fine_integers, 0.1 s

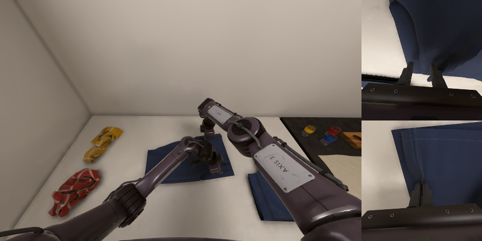R 637 -162 822, 0 0 -100, -100 -8 0, 4. L 435 -204 835, 4 -50 -87, 100 8 0, 36. Base. Head 0 46. Camera 135 -1 1503, 70 0 -72, 0 -100 0
63745,-16169,82212,23043,-21317,14,352,43537,-20379,83486,18456,19944,-4897,3600,0,0,0,12,7987

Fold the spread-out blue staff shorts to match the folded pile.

63742,-16182,81754,23069,-21324,30,440,43942,-20441,83200,18445,19941,-4901,3600,-10,1,1,12,8005
